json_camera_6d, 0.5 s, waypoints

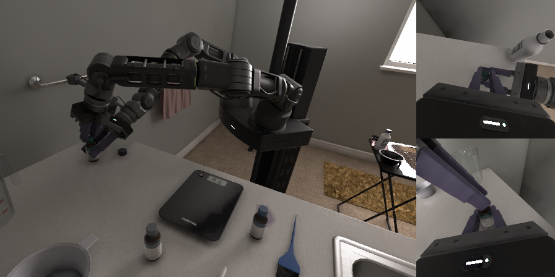R -391 42 722, -54 71 -46, -83 -33 45, 31. L -383 -9 700, -49 61 62, 50 -39 77, 21. Camera 456, 8 -87 -48
{"right": {"position": [-0.391, 0.042, 0.722], "rotation": [-0.171, -0.623, -0.763, -0.827, -0.331, 0.455], "gripper": 0.031}, "left": {"position": [-0.383, -0.009, 0.700], "rotation": [-0.713, -0.692, 0.112, 0.499, -0.388, 0.775], "gripper": 0.021}}

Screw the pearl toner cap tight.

{"right": {"position": [-0.390, 0.042, 0.723], "rotation": [-0.164, -0.621, -0.766, -0.837, -0.323, 0.442], "gripper": 0.000}, "left": {"position": [-0.383, -0.009, 0.700], "rotation": [-0.679, -0.715, 0.168, 0.563, -0.360, 0.744], "gripper": 0.000}}
